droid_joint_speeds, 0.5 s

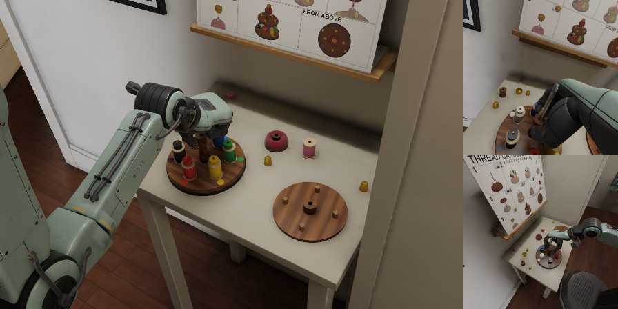R joints -23 -13 114 -1 -59 29, 476 202 101, 3 31 -95, 100 0 4, 30, tips 19 31 148, 31 81 150, 8 80 149, -13 50 71. Torso joints 787. Camera 41 -454 800, 44 56 -70, 73 -67 -8

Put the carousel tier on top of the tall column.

[0.03, 0.00, 0.09, 0.02, -0.10, -0.03, 0.69, 0.000, -0.001, 0.001, 0.000, 0.005, 0.001, 0.000, 0.003, 0.001, 0.000, -0.003, 0.012, 0.000]
